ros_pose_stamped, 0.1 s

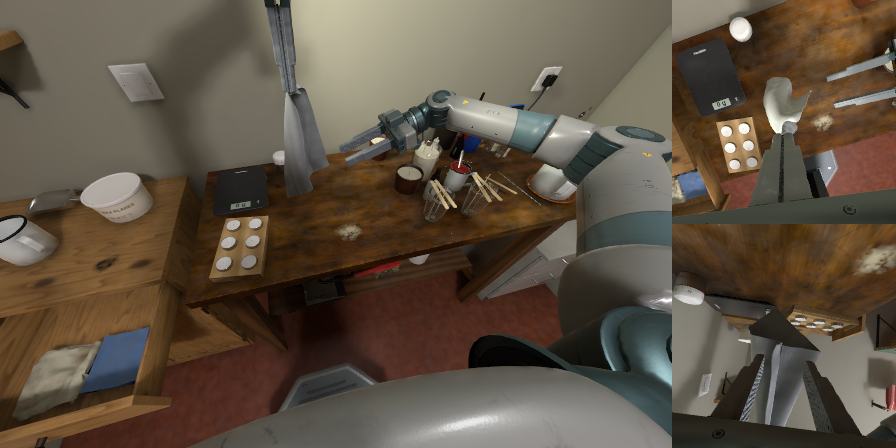R 633 -182 329, -1 94 -35, -100 -1 0, 51. L 619 -54 515, 0 1 -100, -17 -98 -1, 1. Base. Head -14 50. Camera 131 -22 675, 62 -16 -77, -25 -97 0
right_pose: {position: {x: 0.6334, y: -0.1821, z: 0.3288}, orientation: {x: -0.583, y: 0.578, z: 0.405, w: 0.401}}
right_gripper: {position: 0.0506}
left_pose: {position: {x: 0.6187, y: -0.0539, z: 0.5149}, orientation: {x: -0.996, y: 0.088, z: 0.001, w: 0.004}}
left_gripper: {position: 0.0013}
base: {forward: 0.0000, left: 0.0000, turn_left: 0.000}
head: {pan: -0.251, tilt: 0.878}

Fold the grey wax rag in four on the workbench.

right_pose: {position: {x: 0.6333, y: -0.1822, z: 0.3288}, orientation: {x: -0.583, y: 0.578, z: 0.405, w: 0.402}}
left_pose: {position: {x: 0.6188, y: -0.0539, z: 0.5150}, orientation: {x: -0.996, y: 0.087, z: 0.001, w: 0.004}}
left_gripper: {position: 0.0000}
base: {forward: 0.0001, left: -0.0001, turn_left: 0.000}
head: {pan: -0.251, tilt: 0.877}
